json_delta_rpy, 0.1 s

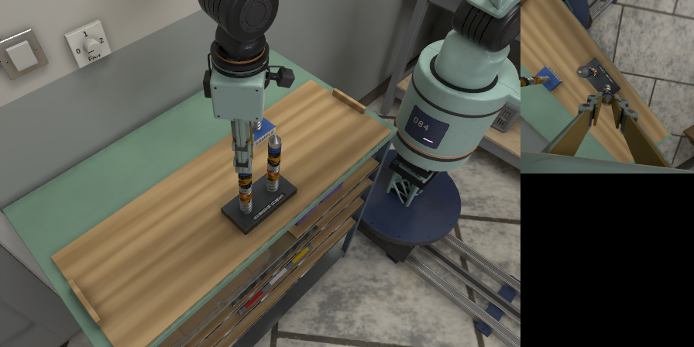R 809 -122 228, 0 0 -100, 75 66 0, 26. Camera 1145 269 858, -42 -43 -80, -72 69 0

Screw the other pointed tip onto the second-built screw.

{"arm": {"rotation": {"roll": 0.0, "pitch": 0.0, "yaw": -8.6}, "grip": 0.09}}
